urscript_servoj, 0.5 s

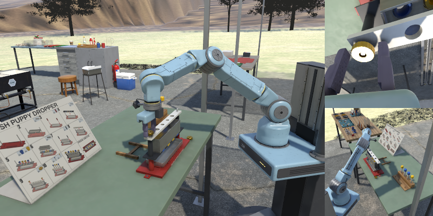R joints 11 50 46 67 -62 90 -134, 677 111 188, 1 -1 -100, -65 -76 -1, 43. Torso joints 514. Camera 799 1012 596, -17 -93 -33, -98 19 -2
servoj([0.1972, 0.8738, 0.7988, 1.1642, -1.0790, 1.5762, -2.3436])
rq_move(102)
set_torso([0.514])

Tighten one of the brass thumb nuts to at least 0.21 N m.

servoj([0.1634, 0.8765, 0.7600, 1.1416, -1.0555, 1.5748, -2.1442])
rq_move(186)
